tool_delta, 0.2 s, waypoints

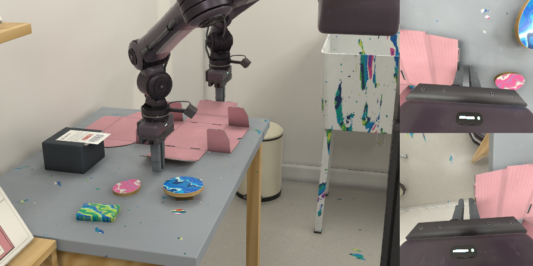R 58 559 1816, 1 100 0, -32 0 -95, 12. L -111 559 1316, 0 100 0, -32 0 -95, 12. Base. Camera 576, -1 34 94, 100 2 0

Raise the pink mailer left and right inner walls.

R500510486500500500500 L501490486500500500500 B500500500
